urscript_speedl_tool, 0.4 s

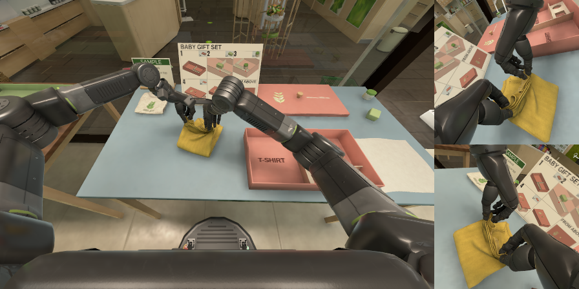R -36 443 402, -11 98 -14, -29 11 95, 0, tips 14 39 125, 22 51 126, 4 55 125, -13 47 122, -27 49 109. L -129 444 439, -2 98 -18, -86 -10 -50, 0, tips 13 -41 125, 17 -57 126, 5 -55 125, -13 -49 121, -28 -51 110. Base. Head 0 52. Camera 562, 0 82 57, 100 0 0

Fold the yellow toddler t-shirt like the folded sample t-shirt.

speedl(in_tool([-0.038, 0.044, 0.015, 0.01, 0.02, 0.02]), a=5) # right
rq_move(255) # right
set_thumb([0.000, 0.000, 0.000]) # right
set_index([0.000, 0.000, 0.000]) # right
set_middle([0.000, 0.000, 0.000]) # right
set_ring([0.000, 0.000, 0.000]) # right
set_little([0.000, 0.000, 0.000]) # right
speedl(in_tool([-0.035, -0.044, 0.014, -0.03, 0.02, 0.00]), a=5) # left
rq_move(255) # left
set_thumb([0.000, 0.000, 0.000]) # left
set_index([0.000, 0.000, 0.000]) # left
set_middle([0.000, 0.000, 0.000]) # left
set_ring([0.000, 0.000, 0.000]) # left
set_little([0.000, 0.000, 0.000]) # left
set_base([0.000, 0.000, 0.000])
set_head([0.00, 0.00])
